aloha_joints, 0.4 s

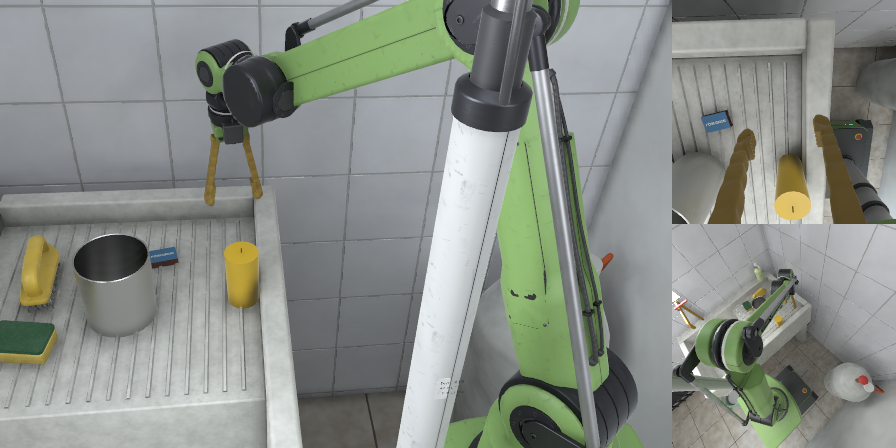R joints -37 24 122 -1 90 27, 599 415 957, -1 -1 -100, 18 -98 1, 73. Torso joints 184. Camera -450 401 1714, 77 -14 -62, -13 -99 5
[-0.647, 0.417, 2.135, -0.011, 1.568, 0.471, 0.76, 0.184]

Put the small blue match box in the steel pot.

[-0.760, 0.553, 2.084, 0.000, 1.561, 0.569, 0.76, 0.184]
